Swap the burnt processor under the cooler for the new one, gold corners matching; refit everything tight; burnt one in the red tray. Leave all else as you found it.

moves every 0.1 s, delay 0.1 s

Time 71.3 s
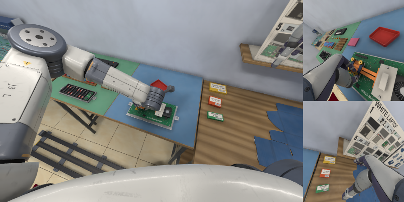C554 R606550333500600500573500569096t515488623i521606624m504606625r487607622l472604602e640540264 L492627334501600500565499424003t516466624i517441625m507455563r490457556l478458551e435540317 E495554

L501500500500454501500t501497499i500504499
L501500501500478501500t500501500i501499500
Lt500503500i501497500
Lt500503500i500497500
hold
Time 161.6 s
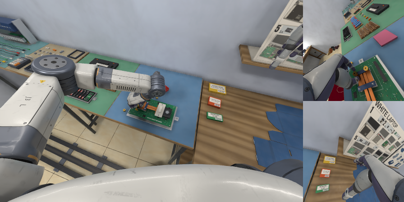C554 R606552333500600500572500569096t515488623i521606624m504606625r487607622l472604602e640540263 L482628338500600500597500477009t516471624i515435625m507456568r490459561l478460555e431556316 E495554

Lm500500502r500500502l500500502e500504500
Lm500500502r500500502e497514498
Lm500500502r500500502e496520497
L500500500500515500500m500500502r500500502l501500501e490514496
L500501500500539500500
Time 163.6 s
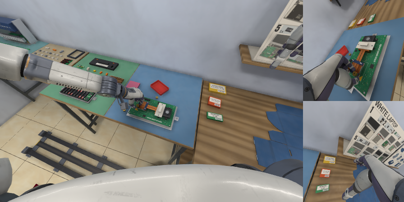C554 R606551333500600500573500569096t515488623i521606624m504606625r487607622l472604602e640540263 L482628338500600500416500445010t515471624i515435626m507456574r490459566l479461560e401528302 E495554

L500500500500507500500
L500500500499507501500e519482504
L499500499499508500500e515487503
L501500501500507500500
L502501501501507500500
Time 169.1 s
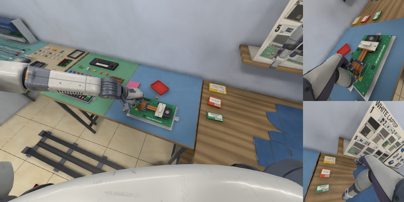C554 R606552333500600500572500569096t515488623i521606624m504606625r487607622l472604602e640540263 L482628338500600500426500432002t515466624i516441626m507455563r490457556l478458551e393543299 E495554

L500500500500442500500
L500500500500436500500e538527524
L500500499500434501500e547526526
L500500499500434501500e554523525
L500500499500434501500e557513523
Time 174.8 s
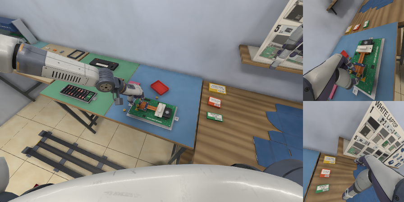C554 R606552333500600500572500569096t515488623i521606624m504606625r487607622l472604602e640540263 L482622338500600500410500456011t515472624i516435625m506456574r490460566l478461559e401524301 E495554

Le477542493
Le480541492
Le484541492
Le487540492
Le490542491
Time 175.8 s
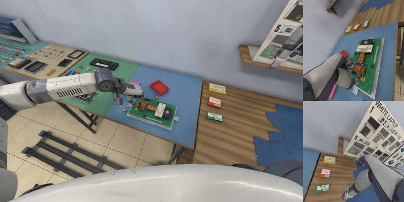C554 R606552333500600500573500569096t515488623i521606624m504606625r487607622l472604602e640540263 L482622338500600500410500456011t515472624i516435625m506456574r490460566l478461559e386564293 E495554

Le506540490
Le506530492
L500501500500500501500
L500500500
hold
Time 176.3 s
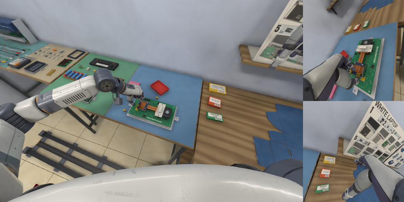C554 R606552333500600500572500569096t515488623i521606624m504606625r487607622l472604602e640540263 L482622338500600500410500456011t515472624i516435625m506456574r490460566l478461559e388580289 E495554

hold
hold
L500496500
L500492500500502500500
L500489500500510500500
L500489500500520500500
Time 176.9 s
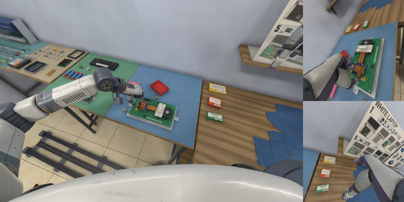C554 R606552333500600500573500569096t515488623i521606624m504606625r487607622l472604602e640540263 L482621338500600500410500457011t515472624i516435625m506456574r490460566l478461559e388579289 E495554

L500493500500534500500
L500498501500545500500
L501501501500552500500
L501502501500555500500
L501503499500557500500
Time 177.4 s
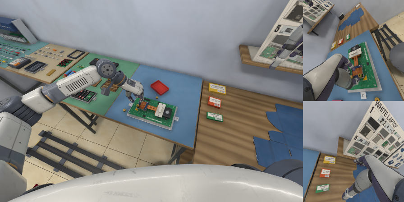C554 R606552333500600500573500569096t515488623i521606624m504606625r487607622l472604602e640540263 L482618338499600501401499514011t515472624i516435625m506456574r490460566l478461559e394577295 E495554

L501503499500557500500
L501503500500556500500
L501503500500556501500e544486525
L500503500500557501500e540469525
L500503500501557501500e537454524
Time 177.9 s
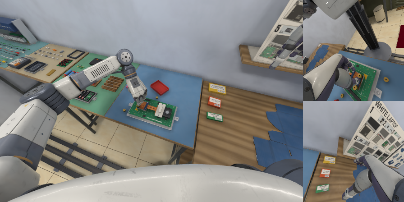C554 R606552333500600500573500569096t515488623i521606624m504606625r487607622l472604602e640540263 L482619338501600500454500589011t515472624i516435625m506456574r490460566l478461559e414575308 E495554

L500502500501556501500e535451519
L500502500500556501500e534459513
L499503500500554501500e528473508
L500503500500549500500e522478505
L500502500500538500500e517480504
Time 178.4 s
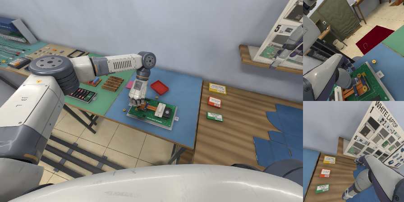C554 R605552333500600500573500569096t515488623i521606624m504606625r487607622l472604602e640540263 L482621338500600501546499589011t515472624i516435625m506456574r490460566l478461559e431556317 E495554

L500500501500525500500
L500501500500513500500
hold
hold
hold
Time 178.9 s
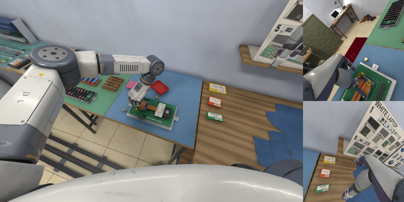C554 R606551333500600500573500569096t515488623i521606624m504606625r487607622l472604602e640540263 L482621338501600500577499563011t515472624i516435625m506456574r490460566l478461559e435550317 E495554

hold
L500503500
L500507501500499501500
L500512501
L500515501
L500514500
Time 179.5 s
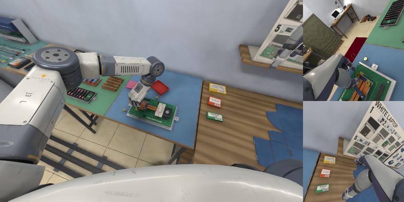C554 R606551333500600500572500569096t515488623i521606624m504606625r487607622l472604602e640540263 L482623338500600500577500564011t515472624i516435625m506456574r490460566l478461559e436552318 E495554

L499511500t500494500i500503501
hold
Lt500495500i500505500
L500500500t500500499i500507500
Li500506500
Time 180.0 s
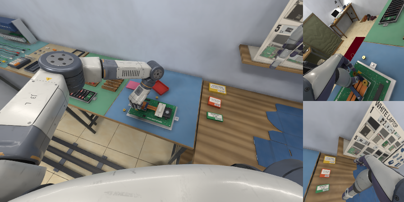C554 R606551333500600500572500569096t515488623i521606624m504606625r487607622l472604602e640540263 L482628338500600501577500564006t515468625i516438626m506456574r490460566l478461559e436554317 E495554

Lt500497499i500502499
Lt501492499i501505498m500500499r500500499l501500499
Lt501488497i501509496m500500497r500500497l501500497
L501500500500496500500t502487496i502511496
L500500500500475500500t501491498i501508498m500500497r500500497l501500497e495502499
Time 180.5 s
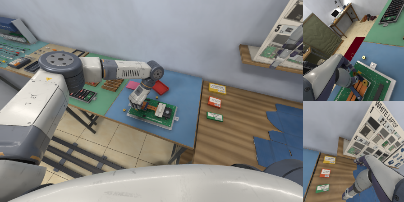C554 R606551333500600500573500569096t515488623i521606624m504606625r487607622l472604602e640540263 L482628338500600500577500564003t515467624i516441626m506456573r490460565l479461558e436554317 E495554

L500500500500452500500t501495499i501505498m500500497r500500497
L499500500500438499500m500500497r500500497l500500498
L499500500500435499500m500500497r500499498l500499498e463511492
L499500500500434499500t501493498i501506498m500500497
L500500500500435500500t501492498i501508498m500500497r500499499l500499499e451504485
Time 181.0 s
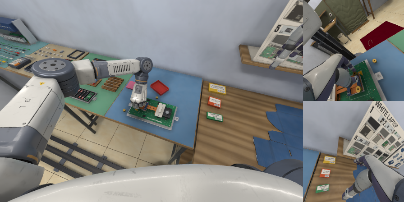C554 R606552333500600500572500569096t515488623i521606624m504606625r487607622l472604602e640540263 L482628338500600501512500599003t515467624i516441625m506456568r490460560l479460554e427559316 E495554

L500500500500434500500t502491498i501509498m500500497r500499498l500499499
L499500500501434500500t502490497i501510497l500499498e445497477
L499500500501434499500t502490497i502512496m500499498r499499498
L499500500501436499500t502489497r499499498l500499498e452487473
L499500500501445498500t502490497
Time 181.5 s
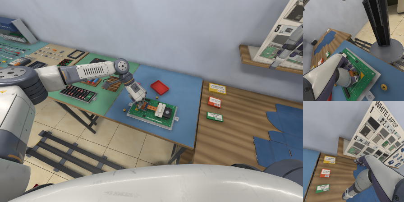C554 R606552333500600500572500569096t515488623i521606624m504606625r487607622l472604602e640540263 L482628338498600500416499555003t515466624i516440626m506455564r490458558l479459552e403559306 E495554

L500499500501455499500m500500499r500499499e479472487
L500500500501461500500
L500500500501465500500e498462498
L499500500501470499500
L499500499500473499500t501493498i501509497e503480500
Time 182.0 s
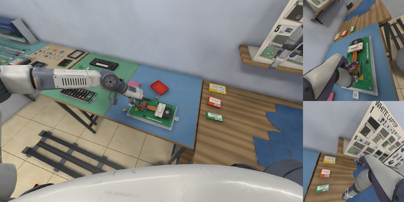C554 R606552333500600500573500569096t515488623i521606624m504606625r487607622l472604602e640540263 L482628338499600500402499479003t515466624i516441626m507455563r490457556l478458551e393547300 E495554

L500500499500474500500t501497499i500506498m500500501r500500501l500501501e494502496
L500500499500474500500t501496499i500507498m500501502l500501502e489524493
L499500500500471500500m500501503r500500502
L499500500500463500500t501494498i501508497l501500501
L500500500500457500500t502493498i502510497m500499500
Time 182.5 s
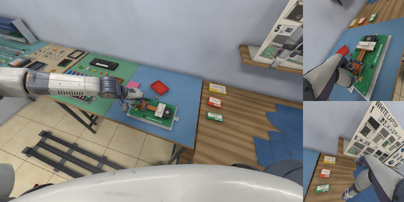C554 R606552333500600500573500569096t515488623i521606624m504606625r487607622l472604602e640540263 L482628338500600500421500438003t515466624i515440626m507456565r490458558l478459552e391548298 E495554

L500500500500450500500t501493498i502512496m500499498r500500499l500500499e515528510
L500500500500443500500t501492498i502512496r500500498
L500500500500437501500t501490497i502513495l500499499e542526525
L500500500500434501500i502513496m500500499r500499499e551524527
L500500500500433501500e556522525
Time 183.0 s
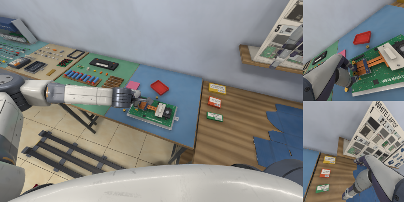C554 R606552333500600500573500569096t515488623i521606624m504606625r487607622l472604602e640540263 L482628338501600500497500400003t515466624i516441625m507455564r490458557l478459552e399562303 E495554

L500500499500433501500i501511496l500500499e558503525
L500500499499434501500e557482524
L500500499499435502500e553466521
L500499499499448502500t501494499i501506499e542469514
L500499499500470501500t500499500i500500501l500500501
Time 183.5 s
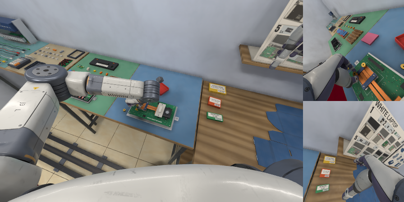C554 R606552333500600500573500569096t515488623i521606624m504606625r487607622l472604602e640540263 L482628338501600500588499453003t515467624i516442625m507455563r490457556l478458551e425561315 E495554

Lt500502500i500498500
Lt500504500i500497499
L500500500t500504500
hold
Lt500501500i499498500m500499503r500501502l500500501
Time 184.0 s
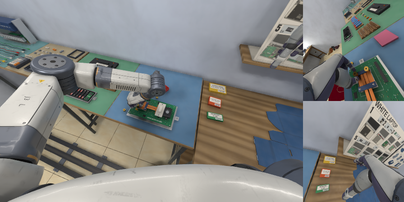C554 R606551333500600500573500569096t515488623i521606624m504606625r487607622l472604602e640540263 L482627338500600500598500478009t515470624i516438625m507455563r490457556l478458551e431556317 E495554

Lm500501507r500503504l501502505
Lm500501504r500501503l501501503
Li500499500m500501506r500503504l501502505
Lm499501505r500502504
Lm499500505
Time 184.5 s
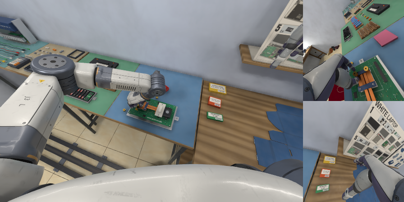C554 R606551333500600500572500569096t515488623i521606624m504606625r487607622l472604602e640540263 L482627338500600500597500478010t515471624i515435625m507456569r490459561l478460556e431556317 E495554

Lr500500502l500500502
hold
Lm500500501r500499501e498506499
Lr500499501e497514498
L500501500500503500500r500499501e493522496
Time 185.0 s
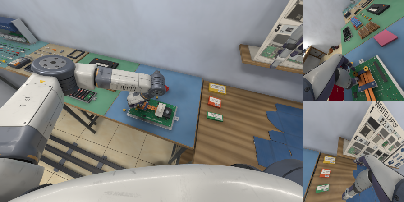C554 R606551333500600500572500569096t515488623i521606624m504606625r487607622l472604602e640540263 L482628338500600500597500478011t515471624i515435625m506456574r490460565l478461559e431557316 E495554

L499501500500522500500r500500501e487511496
L500500500500546500500
L500499500500561500500
L500499499500566500500e458473489
L500499500500566500500
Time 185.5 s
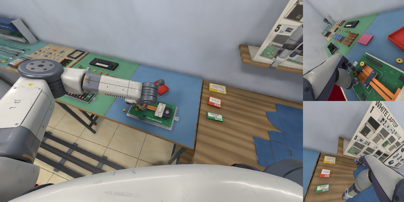C554 R606552333500600500572500569096t515488623i521606624m504606625r487607622l472604602e640540263 L482628338500600500567500426011t515471624i515435625m506457574r490460566l478461559e422558314 E495554

L500499500500566500500e450474480
L500501499500566500500e450477475
L499500499500566500500e457476474
L499500500499563499500e469472478
L500500499499559499500
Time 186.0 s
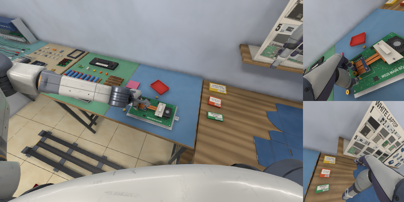C554 R606551333500600500573500569096t515488623i521606624m504606625r487607622l472604602e640540263 L482628338498600500462500407010t515471624i515435625m506457574r490460566l478461559e400546304 E495554

L500499501500546499500e504460496
L501499502500527499500
L501499503500513499500
L500500501499508499500
L499500500500507500500
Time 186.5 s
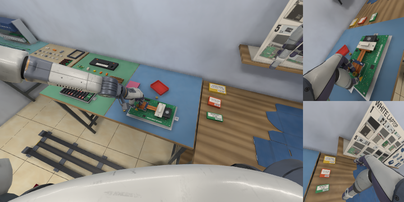C554 R606552333500600500573500569096t515488623i521606624m504606625r487607622l472604602e640540263 L482628338499600500418500443011t515471624i515435625m506457574r490460566l478461559e399531302 E495554

L500500500500507500500
L501500500500507500500
L500500500499507500500e520479504
L499500499499508500500e517483503
L500500500500508500500
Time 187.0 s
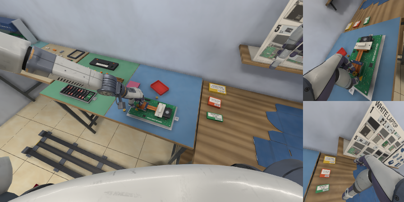C554 R605552333500600500572500569096t515488623i521606624m504606625r487607622l472604602e640540263 L482628338500600500412499453011t515471624i515435625m506457574r490460566l478461559e406523303 E495554

L502500501501507500500e493510500
L502500501500507500500
L498500500499508500500e466539493
L497500501500508500500e473534493
L498500500501508500500
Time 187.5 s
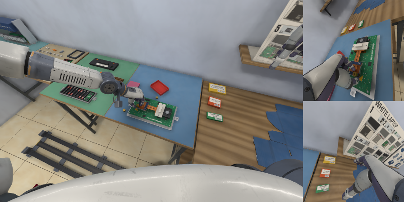C554 R606552333500600500572500569096t515488623i521606624m504606625r487607622l472604602e640540263 L482628338499600500406499465011t515471624i515435625m506457574r490460566l478461559e402529303 E495554

L500500500500508500500
L501500500500508500500e490520497
L500500501500515500500
L499501500500528500500
L499501500500538500500
